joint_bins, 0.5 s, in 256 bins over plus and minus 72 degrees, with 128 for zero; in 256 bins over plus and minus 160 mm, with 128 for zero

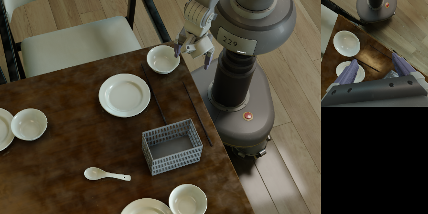R joints 14 20 1 130 -1 30 -13, 382 -84 167, 0 0 -100, 0 100 0, 94. Torso joints 127. Camera 1386 217 1563, -48 -19 -85, -43 90 4

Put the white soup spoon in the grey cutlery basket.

128 126 128 127 128 131 128 255 117
